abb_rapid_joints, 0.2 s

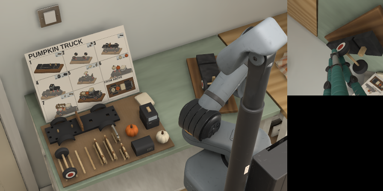R joints -34 113 52 129 110 65 -108, 464 -298 137, 74 -37 -56, -51 25 -83, 19. Torso joints 829. Base. Camera -516 731 1519, 58 -36 -73, -55 -83 -2
MoveAbsJ [-34.0,112.6,51.7,128.6,110.3,65.5,-108.2], vmax, fine, tool0;
g_MoveTo 19.1;
Set_torso [828.8];
Set_base [0.0,0.0,0.0];

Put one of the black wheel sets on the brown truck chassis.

MoveAbsJ [-34.8,113.4,55.6,127.0,111.6,67.2,-111.0], vmax, fine, tool0;
g_MoveTo 6.6;
Set_base [0.0,-0.2,0.0];
